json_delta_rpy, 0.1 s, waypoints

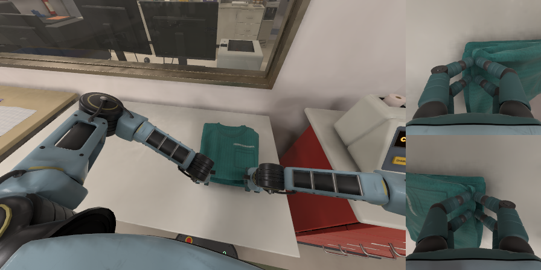R 400 -121 77, 32 3 -95, -94 -10 -32, 1, tips 19 -10 128, 19 6 128, -19 7 129, -19 -9 128. L 378 83 77, 33 3 -94, 94 11 33, 0, tips 19 10 128, 19 -6 128, -19 -8 129, -19 8 128. Base. Head 15 50. Camera 127 20 661, 62 17 -77, 26 -97 0

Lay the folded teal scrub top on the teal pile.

{"right": {"position": {"x": 0.1, "y": -0.9, "z": -1.2}, "rotation": {"roll": 0.2, "pitch": 1.2, "yaw": 0.0}, "grip": 0.07, "thumb": {"thumb_x": -1.0, "thumb_y": -7.0, "thumb_z": 2.0}, "index": {"index_x": 0.0, "index_y": 10.0, "index_z": 3.0}, "middle": {"middle_x": 0.0, "middle_y": 9.0, "middle_z": 2.0}, "ring": {"ring_x": 0.0, "ring_y": -8.0, "ring_z": 2.0}}, "left": {"position": {"x": -1.4, "y": 0.1, "z": -1.4}, "rotation": {"roll": 0.0, "pitch": 0.5, "yaw": -0.1}, "grip": 0.06, "thumb": {"thumb_x": 0.0, "thumb_y": 7.0, "thumb_z": 3.0}, "index": {"index_x": 0.0, "index_y": -10.0, "index_z": 3.0}, "middle": {"middle_x": 0.0, "middle_y": -8.0, "middle_z": 2.0}, "ring": {"ring_x": 0.0, "ring_y": 8.0, "ring_z": 3.0}}, "base": {"forward": 0.2, "left": -0.5, "turn_left": 0.0}, "head": {"pan": -0.1, "tilt": 0.0}}
